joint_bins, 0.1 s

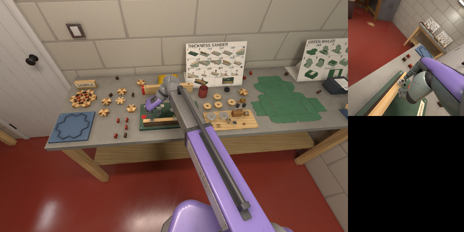R joints -37 86 192 37 -87 -93, 506 486 107, 1 0 -100, -61 79 -1, 10, tips 15 27 122, 15 67 123, 7 36 87, -9 31 78, -18 32 70. Torso joints 697. Base. Camera 26 197 829, 57 20 -80, 33 -94 0

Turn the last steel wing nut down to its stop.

124 127 148 118 106 94 27 128 128 128 128 128 128 128 128 128 128 128 128 128 128 128 128 128 128 128
